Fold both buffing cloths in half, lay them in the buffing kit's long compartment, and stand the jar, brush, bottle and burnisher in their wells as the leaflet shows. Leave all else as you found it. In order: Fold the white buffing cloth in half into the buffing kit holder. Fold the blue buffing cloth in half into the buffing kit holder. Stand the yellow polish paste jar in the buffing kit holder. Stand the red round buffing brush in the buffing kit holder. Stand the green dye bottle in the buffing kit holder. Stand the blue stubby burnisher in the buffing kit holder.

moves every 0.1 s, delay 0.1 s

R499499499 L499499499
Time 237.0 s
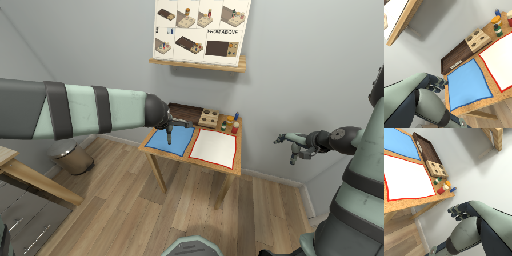C544 R589605325500600501489499599081t513490603i518589604m503590605r489590602e554513274 L476595341500600501511501401081t513510603i518411604m503411605r489410602e441515266 E493544

B503502497
B510507490
B521513481
B531519472
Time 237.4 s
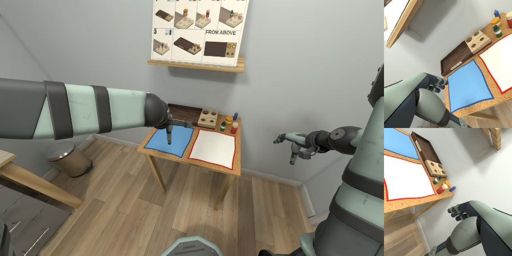C544 R588605326499600501489499599081t513490603i518589604m503590605r489590602e552513276 L475594341500600501511501401081t513510603i518411604m503411605r489410602e440515268 E493544

B540524464
B547528457
B552530452
B555531449
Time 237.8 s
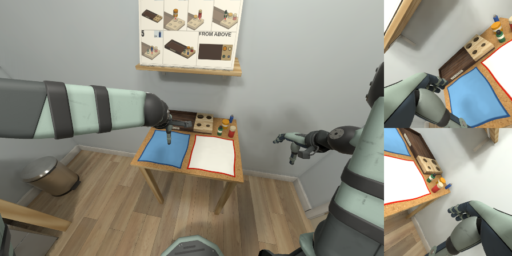C544 R589605325500600501489499599081t513490603i518589604m503590605r489590602e554513275 L476595341500600500511500401081t513510603i518411604m503411605r489410602e441515266 E493544

L501499498 B556532449
B556532450
B552530452
B546527457
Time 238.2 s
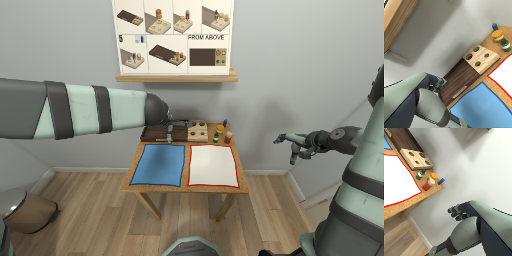C544 R589605325500600501489499599081t513490603i518589604m503590605r489590602e554513274 L476595341500600500511500401081t513510603i518411604m503411605r489410602e442515265 E493544

B539523464
B530518473
B519512482
B508506492
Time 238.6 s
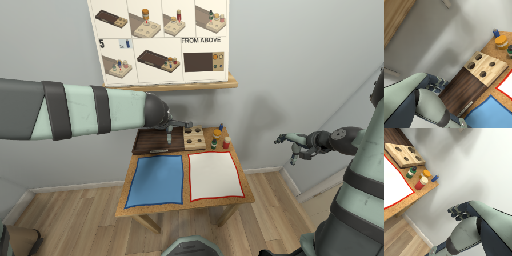C544 R589605324500600500489500599081t513490603i518589604m503590605r489590602e555513273 L476595340500600500511500401081t513510603i518411604m503411605r489410602e442514264 E493544

hold
hold
hold
hold
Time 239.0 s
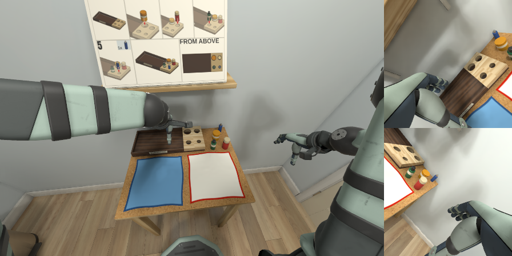C544 R589605325500600501489499599081t513490603i518589604m503590605r489590602e553513275 L476594340500600501511501401081t513510603i518411604m503411605r489410602e441514266 E493544

hold
hold
hold
hold
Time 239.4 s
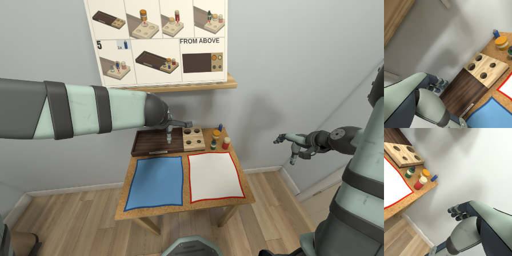C544 R589605325500600501489499599081t513490603i518589604m503590605r489590602e554513274 L476595341500600500511500401081t513510603i518411604m503411605r489410602e441515265 E493544

hold
hold
E509492
E522481
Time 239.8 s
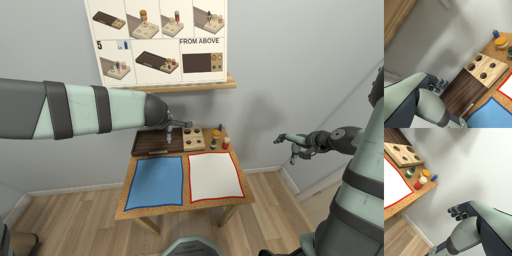C544 R590605324500600501489499599081t513490603i518589604m503590605r489590602e554513274 L477595341500600500510500401081t513510603i518411604m503411605r489410602e441515266 E494544

E529474
E524479
hold
hold
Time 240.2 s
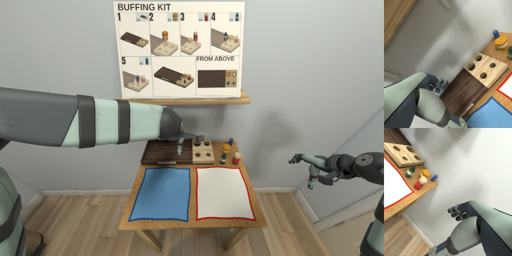C539 R599607313500600501500499600081t513490603i518589604m503590605r489590602e558515267 L488597342500600500500500400081t513510603i518411604m503411605r489410602e445517271 E500538

hold
hold
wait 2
R492505501t500502501i500498501m500498500r500498500 L503508496t500499501i500502501m500502500r500502500
R484513503t500505501i500495501m500495500r500495500 L509518493t500495501i500505501m500505500r500505500
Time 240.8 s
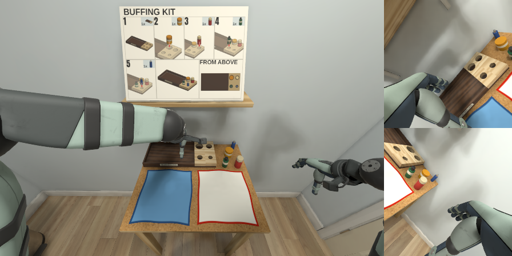C538 R599607313500600501500499600081t513490603i518589604m503590605r489590602e558516268 L489597342500600501499501400081t513510603i518411604m503411605r489410602e446517272 E500538

R475521506500501500500t500508501i500492501m500492500r500492500 L515529490500501500500t500492501i500508501m500508500r500508500
R468527508i500491500m500490500r500490500 L518536488t500492501i500509500m500510500r500510500
R463531508500502499500t500505500i500496500m500495500r500495500 L521542486500501500500t500494500i500504500m500505500r500505500
R461533509t500505500i500496500m500495500r500495500 L523544484500501500500t500495500i500504500m500505500r500505500
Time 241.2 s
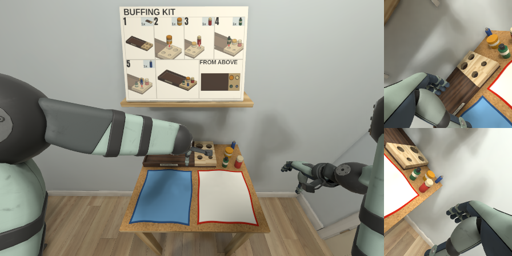C538 R588617316500600501502499600070t513498605i518579605m503580605r490580602e551520275 L496610337500600500498500400069t513502605i518421605m503420605r490420602e455522277 E500538

R461534509500501500500t500503500i500499500m500499500r500497500 L523546484500502500500t500499500i500501500m500501500r500503500
R462535508500501500500t500510501i500493500m500496500e475522523 L522546484t500490501i500507500m500504500r500503500
R464537508t500501500i500499500m500499500e484519518 L521546485500501499500t500498500i500501500m500501500r500501500e522535526
R467537508500501500500t500507500i500497500m500498500e496517516 L520545486500501499500t500494500i500503500m500502500r500501500e512543533
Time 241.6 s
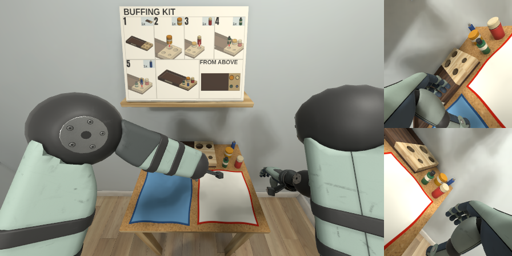C538 R574631320500600500504500600062t513502605i518576605m503578605r490577602e543526283 L505628332499600500496500400062t513498605i518424605m503423605r490423602e465529282 E500538

R470538507t500498499i500501500e497520518 L518545488t500503499i500499500e508549533
R476536506i500501500e496524520 L515541491i500499500e506549528
R483529503e500520516 L510531493e503540520
R489519502e501515511 L506520494t500501500e500528513
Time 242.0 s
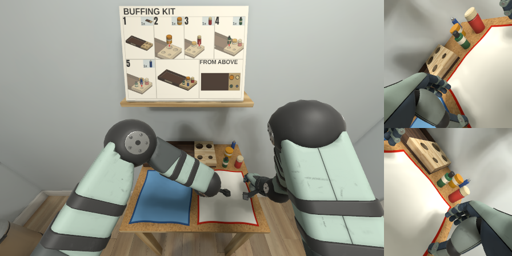C538 R560649324500600500505500600059t513504604i518575605m503576605r490577602e542537291 L513649327500600500496500400059t513496604i518425605m503424605r490424602e470552296 E500538

R495509499e499509506 L502510496
R498502499e499504503
Re500501501
hold
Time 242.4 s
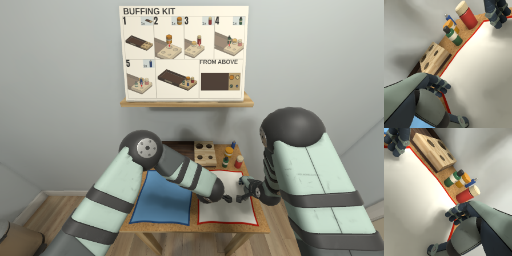C538 R559653324500600500505500600060t513503604i518576605m503576605r490577602e541539293 L514653326500600500496500400060t513497604i518424605m503424605r490424602e470556298 E500538

R499500499
hold
L499498499
L498498499
hold
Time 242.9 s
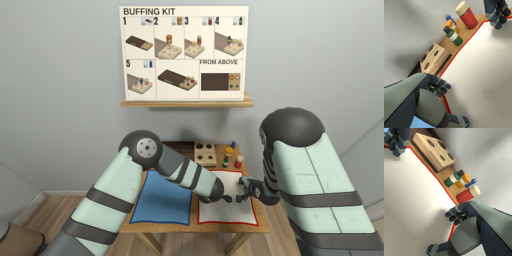C538 R559653324500600500505500600060t513503604i518576605m503576605r490577602e541539293 L514653326500600500496500400060t513497604i518424605m503424605r490424602e470556298 E500538

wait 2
R500500499 L500501499500501500500
R500503499 L500504499
R500505500 L500506499
R500506500 L500507499
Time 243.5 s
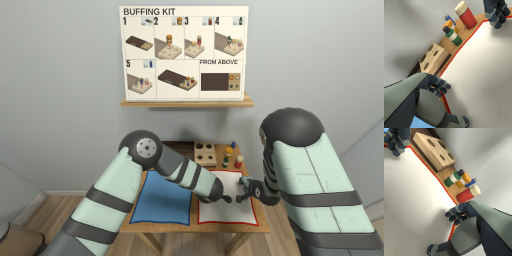C538 R559654324500600500505500600060t513503604i518576605m503576605r490577602e542540294 L514654326500600500495500400060t513497604i518424605m503424605r490424602e471556298 E500538

R500505499 L499506499
R499504499 L499504499
R499502499 L499502499
R499502499 L499502499
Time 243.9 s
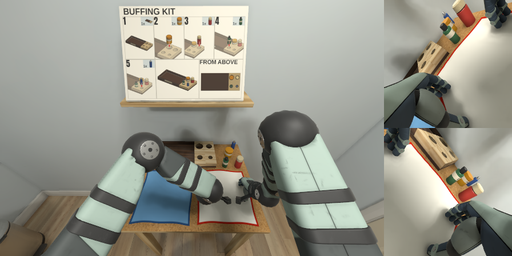C538 R559656324500600500505500600060t513503604i518576605m503575605r490577602e542542295 L514656326500600500495500400060t513497604i518424605m503424605r490424602e471558299 E500538

hold
hold
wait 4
R499501499500500500500t500505501i500497500m500497501r500497500 Lt500496500i500503500m500504501r500504500
Rt500507501i500496500m500495501r500495500 L500502499500500500500t500494500i500504500m500505500r500505500
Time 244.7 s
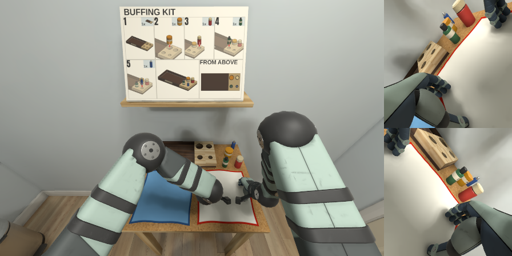C538 R559656325500600501505499600060t513503604i518575605m503575605r490577602e542542296 L514656327500600501495501400060t513497604i518424605m504424605r490424602e471558299 E500538

R499501498500500500500t500506500i500496500m500495500 Li500504500r500505500
R499502498t500504500i500496500m500495500r500495500 L499501497t500495500i500504500m500505500r500505500
Rt500503500i500495500m500495500r500495500 L499501498i500505500r500505500
R499501499t500504500m500495500r500495500 Lt500495500m500505500r500505500
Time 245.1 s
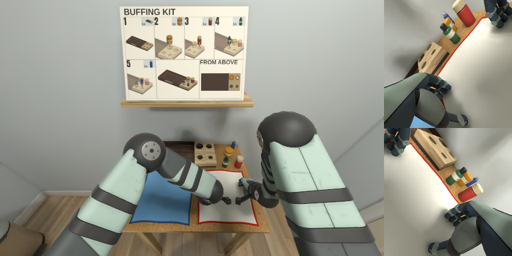C538 R559656325500600501505499600053t512506605i518571605m503573605r490570602e542542296 L514656326500600501495501400052t513492604i518428605m503427605r490431602e472558299 E500538

Ri500495500r500495500 Lt500495500i500505500m500505500r500505500
Ri500495500m500495500r500495500 Lm500505500r500505500
Rt500505500i500495500m500495500r500495500 Lt500495500i500505500m500505500r500505500
Ri500495500m500495500r500495500 Li500505500m500505500r500505500
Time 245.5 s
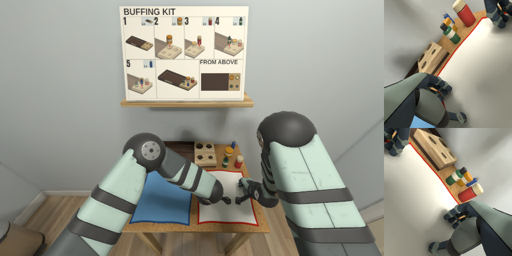C538 R559656325500600501505499600048t512508605i517566606m503571605r490564602e542542295 L514656327500600501495501400046t513490604i518432606m504430605r490437602e471558299 E500538

Rt500505500i500494500m500495500r500495500 Lt500495500i500505500m500505500r500505500
Ri500494500m500495500r500495500 Li500505500m500505500r500505500
R500502498t501505500i500494500m500495500r500495500 Lt500495500i500505500m500505500r500505500
Rt501505500i500493500m500494500r500495500 Li500506500m500505500r500505500
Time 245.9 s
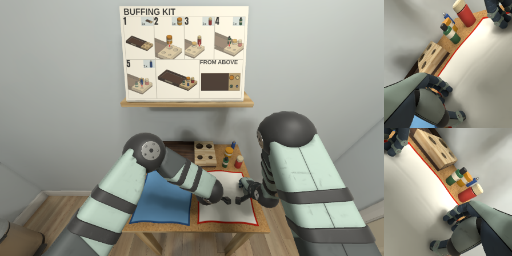C538 R559656325500600502505498600041t512511605i517563606m503566606r490558602e542542295 L514656327500600501495501400040t513487605i518434606m504434605r490443602e471558299 E500538

Rt500505500i500497499m500494500r500495500 Lt500495500m500505500r500505500
Rt500505500i500498499m500494500r500495500 Lt500495500i500507500m500505500r500505500
R499501497t500505500m500494500r500495500 Lt500495500m500505500r500505500
Rt500506500m500494500r500495500 Lt500494500i500508499m500506500r500505500
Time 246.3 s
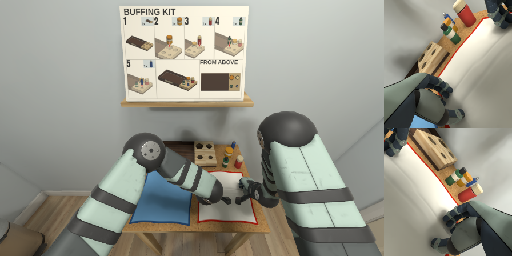C538 R559656325500600502505498600034t513514605i518561605m503560606r490552602e542542295 L514656327500600501495501400033t513483605i518436606m504439606r490449602e472558299 E500538

Rt500506500m500494500r500495500 Lt500494500i500503499m500506500r500505500
R500502498t500506500m500498499r500495500 Lt500494499m500506499r500505500
Rt500506500r500494500 Lt500493500m500501500r500505500
Rt500507500r500494500 L500501497t500494499m500500499r500505500
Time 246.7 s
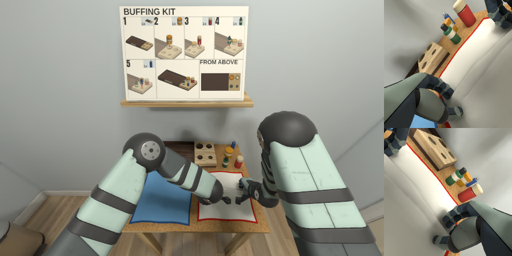C538 R559656325500600502505498600027t513520605i518561605m503558606r490546603e542542295 L514656327500600501495501400025t513478605i518440605m504442606r490455602e472558299 E500538

R499501499r500494500 Lt500495500r500506500
Rt500507499r500495500 Lt500494500
Rt500508499 L499502499
R500501500t500505499r499504500 L499502500t500494499
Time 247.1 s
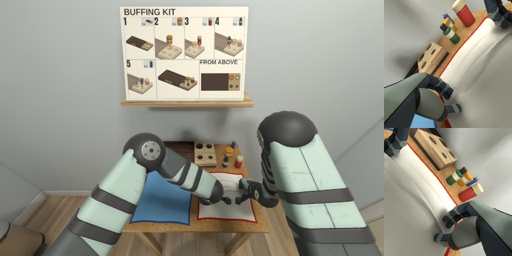C538 R559656324500600501505499600023t512523605i518561605m503557605r489539603e542542296 L515656326500600501495501400021t512474605i518439605m504441605r490461603e472558299 E500538

Rt501509498i500497500m500499500r500515499 L499502500t500492499
Rt501512496i500494499m500497499r500514500 L499501500t500496499r499495500
Rt501514496i500493499m500496499 Lt501491498i500503500m500501500r500484500
R499501500r500503500 Lt501488496i500506499m500503499r500485500
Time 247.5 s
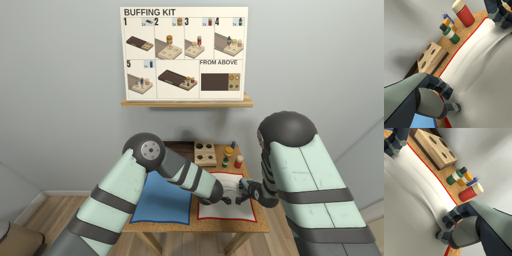C538 R559656325500600501505499600015t513531604i518559605m503556605r489550602e542542296 L515656326500600500495500400019t512472605i518439605m504441605r489461602e471558299 E500538

L499501500t502486495i500507499m500504499
R499501498i500496499m500498500r500499500 Lr500495500
Rr500498500 Lr500497501
Rt500501500
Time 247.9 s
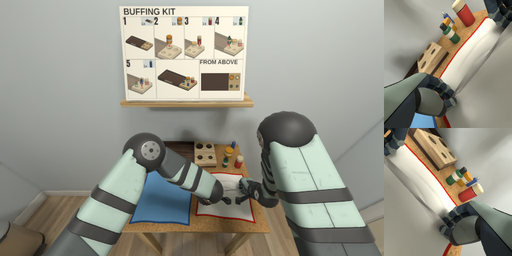C538 R559656325500600501505499600003t514539601i518556605m503553604r489553602e542542295 L514656326500600501495500400003t514460601i518445605m504444604r490449601e471558298 E500538

hold
Rt500501500i500497500 Lt500499500
Ri500496500m500499500
Rt500501500r500499500
Ri500496499m500498500 Lt500498500
Rt500502500 Lm500502500
R499499498i500496499r500499500 L499498499r500498501e495503503
R499494498t500502499i500496499 L500494499t500498499i500503499r500499501e492502504
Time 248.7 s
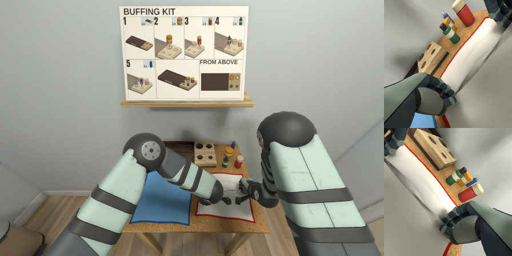C538 R559656325500600502505498600000t514540602i518554604m503550604r489550602e542542295 L514656326500600501495501400002t514459601i518445605m504444605r490449602e471558299 E500538

R499490499t500502499m501498499r500498500 L500490499m500503499e492500503
R498483500501500500500t500503499 L499483499501500499500t500498499e491493501
R496475500 L497474500502500499500e490485498
R494466501503499501500m500499500 L496466501503500499500
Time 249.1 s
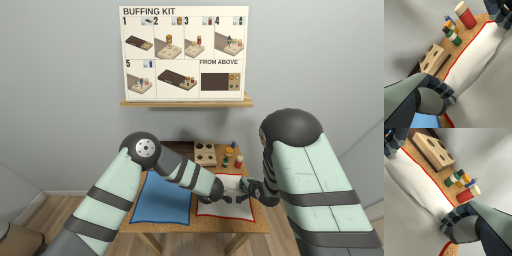C538 R558651324500600502505498600000t514540602i518552604m504550604r489548602e540536291 L514651326500600501495501400000t514458601i518446604m504446604r490448602e467555299 E500538

R491459502504499502500e508466471 L493460501504499498500
R490457504505498502500e508466467 L491458502505498497500
R489457504506498502500e501471467 L489458503507498497500e485469487
R489463504506498502500 L489463503506498498500
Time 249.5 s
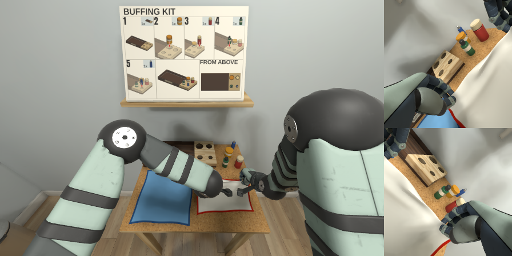C538 R555636326498600507503493600000t514541602i518552604m504550604r489548602e542525281 L512636327503600507496507400000t514458601i518446604m504446604r490448602e463546296 E500538

R490471503504499502500 L492472502504499498500
R494483502502499501500 L495484501503500499500
L497493501
hold
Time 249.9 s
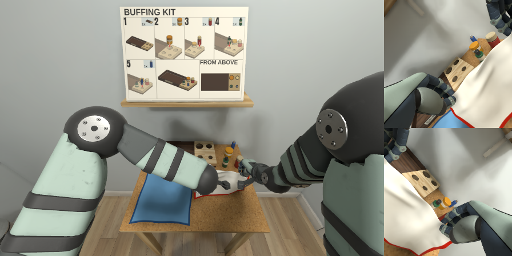C538 R552624328495599513501487599000t514541602i518552604m504550604r489548602e541518271 L509624329506599514498514401000t514458601i518446604m504446604r490448602e458538292 E500538

hold
L500499498
hold
hold
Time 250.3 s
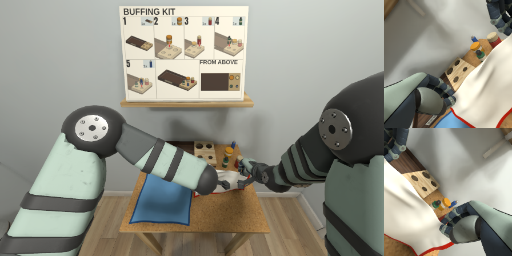C538 R552624328495599513501487599000t514541602i518552604m504550604r489548602e541518271 L509624329506599514498514401000t514458601i518446604m504446604r490448602e458537292 E500538

R499498498 L500500498
hold
hold
hold
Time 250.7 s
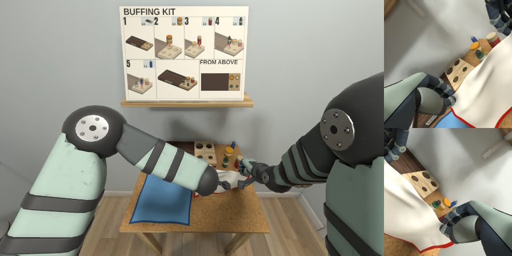C538 R552624328495599513501487599000t514541602i518552604m504550604r489548602e541518270 L509624328506599514498514401000t514458601i518446604m504446604r490448602e459537292 E500538

L499499499
hold
hold
hold
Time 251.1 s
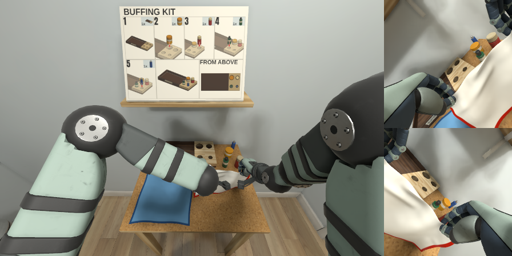C538 R552624328495599513501487599000t514541602i518552604m504550604r489548602e541518270 L509624328506599514498514401000t514458601i518446604m504446604r490448602e458537292 E500538

hold
hold
hold
hold
R490497502502500500500 L490497502501500500500
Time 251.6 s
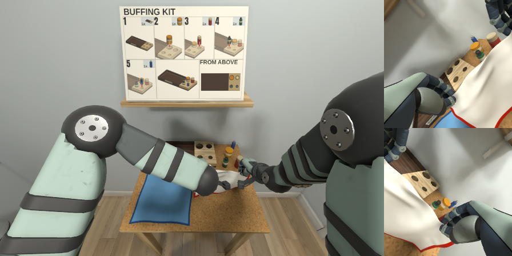C538 R552624328495599513501487599000t514541602i518552604m504550604r489548602e541518270 L509624328506599514498514401000t514458601i518446604m504446604r490448602e458537292 E500538

R479495505503500500500e484500495 L480495505502499500500
R467491508504500500500e484498490 L467492509503499499500
R459489511505500500500e486497489 L459490511504500499500
R455488513505500500500e487498491 L454488512505500500500
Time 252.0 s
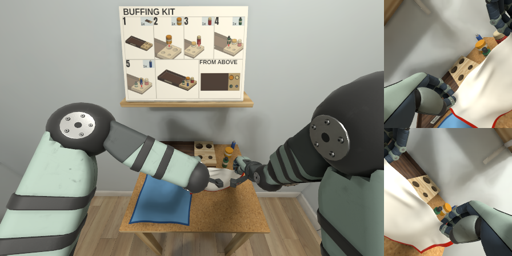C538 R542621331495598518502483598000t514541602i518552604m504550604r489548602e534517266 L499621332506598518499518402000t514458601i518446604m504446604r490448602e446535292 E500538

R454488514506500500500e490500494 L455488512505500500500
R454488514506500500500e492502499 L455488514505500500500
R455488515506500500500e495504504 L456489515505500500500
R457489518506500500500e499507512 L457490518506499500500
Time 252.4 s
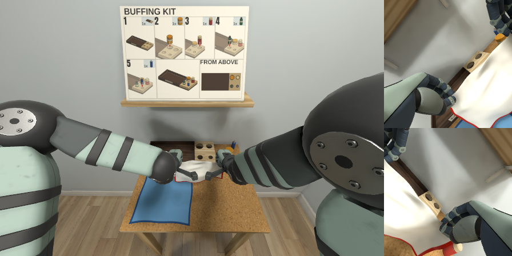C538 R523616338495597525502475597000t514541602i518552604m504550604r489548602e531517265 L480616338506597525499525403000t514458601i518446604m504446604r490448602e426535288 E500538

R458490522507500500500e501511520 L459491521506500500500
R462492528507500500500e503516528 L463493528507500500500
R467495533507500500500e504521533 L468495533507500500500
R473498538507500500500e506526536 L472498537507500500500
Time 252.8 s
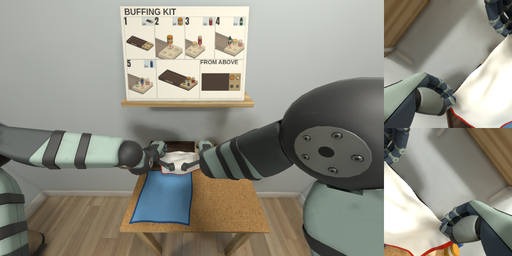C538 R507613347495594533502467594000t514541602i518552604m504550604r489548602e532521272 L465613348506594532499533405000t514458601i518446604m504446604r490448602e411539284 E500538

R477499540508500500500e501529533 L475498540508500500500
R478500541508500500500e496530528 L478499541508500500500
R478500541508500500500e494532526 L479499542508500500500
R481501542507500500500e496535526 L482501542507500500500
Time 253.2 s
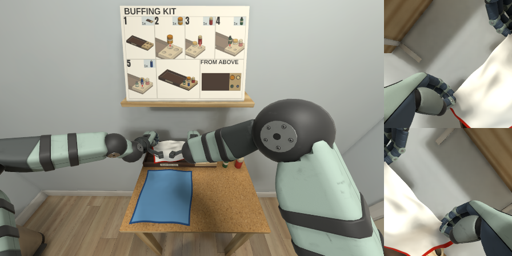C538 R495612367496590544502456590000t513541602i518552604m504550604r489548602e532536288 L452613367506590543499543410000t514458601i518446604m504446604r490448602e400550283 E500538

R485503544507500500500e498539525 L485502544507500500500
R491505546507500500500i499496499e497541523 L491504546507500500500
R496507547506500500500 L496506547506500500500
R499507547505499501500e492543515 L500507546505501500500
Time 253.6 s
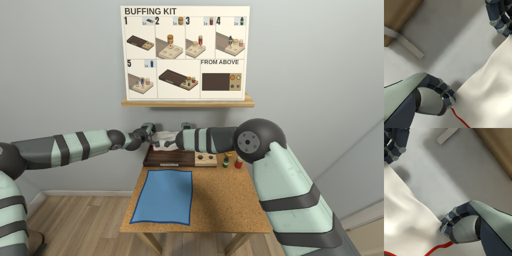C538 R489614387496585552502448585000t513541602i517552604m504550604r489548602e530552297 L446615387506586551500552414000t514458601i518446604m504446604r490448602e405557290 E500538

R500509542505499501500e493547513 L502509542505501499500
R502515525502500500500m500498500e493540509 L502515525502500499500
R501521506498500500500 L502521506498500500500
R500520490497499500500 L502520490496500500500
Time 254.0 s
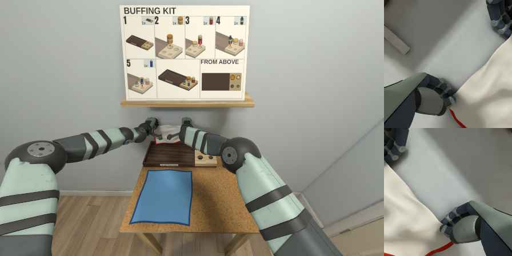C539 R489620401496584555502445584000t513541602i517552605m504549605r489548602e527567300 L445620401506584554499555416000t514458601i518445604m504448604r490448602e412564296 E500538

R500518482496499500500t501504499i500496499m500498499r500499500 L502519483496500500500
R501517480495500501500 L501518480495500500500
R501518480495500501500 L501518480494500500500
R501518481494500500500 L501517481494500500500
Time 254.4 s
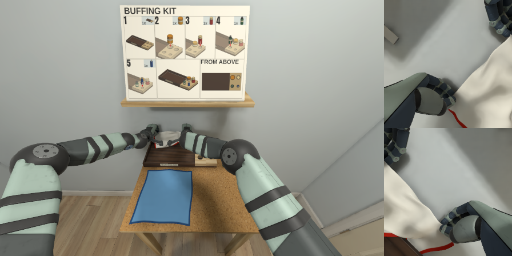C538 R488628395495587549501451587000t513541602i517553605m504549605r489547602e529565301 L445629395506587549499549413000t514458601i518446604m504447604r490448602e410564296 E500538

R501518481494500500500i500495499 L501518481494500500500
R501518481493500500500 L501519481493500500500
R501518481493500500500 L501519481493500500500
R501518481493500500500t500505498m500497499r500499500 L501518481493500500500
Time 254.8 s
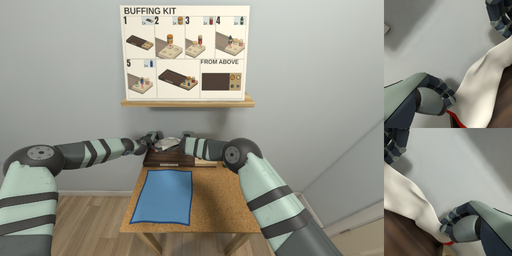C539 R488637387495591541501459591000t513541602i518552605m504549605r489547602e530565301 L445637387506591540499540408000t514458601i518446604m504447604r490448602e408565295 E500538

R501518480493500500500 L501517480492500500500
R501516479492500500500 L501516479492500501500
R500514478492500500500 L500514479492500501500e496503498
R500510480492500500500 L500511480493500500500
